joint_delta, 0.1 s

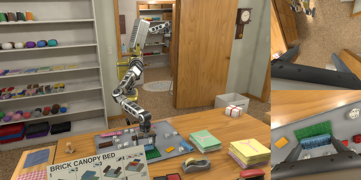R joints -49 48 57 72 -115 82 26, 86 -684 74, 0 0 -100, -97 -23 0, 95. L joints -14 138 35 80 136 -106 19, 386 337 568, 0 0 -100, 0 100 0, 110. Torso joints 469. Base. Camera 48 -1600 795, -1 94 -35, 100 -1 -4

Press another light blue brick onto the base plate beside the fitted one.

R509506479495501490476491 B500500500
